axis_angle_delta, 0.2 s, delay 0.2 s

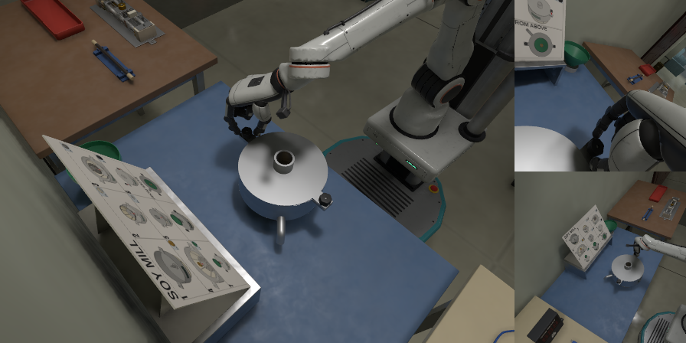R 639 -215 161, 0 0 -100, 50 -87 0, 16, tips 13 40 176, 31 93 178, 9 64 99, -14 58 88, -31 57 79. Base. Camera 1032 284 888, -37 -42 -83, -78 62 4

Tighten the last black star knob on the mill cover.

position: 0.0 0.0 0.0; gripper: 0.0; thumb: -0.2 2.0 -0.2; index: 0.5 -2.1 -0.4; middle: 0.0 0.0 -0.1; ring: 0.0 0.0 -0.1; little: 0.0 0.0 0.0
base: 0.0 0.0 0.0
